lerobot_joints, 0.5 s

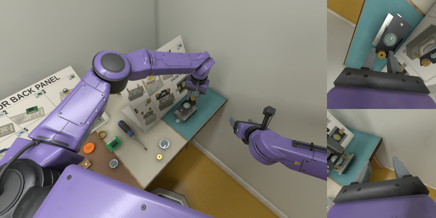R joints 112 60 45 135 3 66 79, 500 -188 143, 76 10 -64, 13 -99 0, 62. L joints 95 5 65 58 83 86 -162, 594 24 99, 0 0 -100, 10 100 0, 34. Torso joints 820. Base. Head 18 56. Camera 118 22 674, 53 17 -83, 31 -95 0
{"right_j1.pos": 111.9, "right_j2.pos": 60.1, "right_j3.pos": 45.0, "right_j4.pos": 135.3, "right_j5.pos": 3.2, "right_j6.pos": 65.7, "right_j7.pos": 79.0, "right_grip.pos": 66, "left_j1.pos": 95.4, "left_j2.pos": 5.5, "left_j3.pos": 64.8, "left_j4.pos": 58.2, "left_j5.pos": 83.2, "left_j6.pos": 85.9, "left_j7.pos": -161.7, "left_grip.pos": 37, "t1.pos": 820.1, "forward.pos": 0.0, "left.pos": 0.0, "turn_left.pos": 0.0, "pan.pos": 18.1, "tilt.pos": 55.9}

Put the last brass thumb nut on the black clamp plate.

{"right_j1.pos": 111.9, "right_j2.pos": 60.1, "right_j3.pos": 44.9, "right_j4.pos": 135.4, "right_j5.pos": 3.2, "right_j6.pos": 65.7, "right_j7.pos": 79.0, "right_grip.pos": 66, "left_j1.pos": 98.4, "left_j2.pos": 6.8, "left_j3.pos": 65.3, "left_j4.pos": 60.9, "left_j5.pos": 83.6, "left_j6.pos": 87.9, "left_j7.pos": -161.9, "left_grip.pos": 37, "t1.pos": 820.2, "forward.pos": 0.0, "left.pos": 0.0, "turn_left.pos": 0.0, "pan.pos": 18.1, "tilt.pos": 55.9}
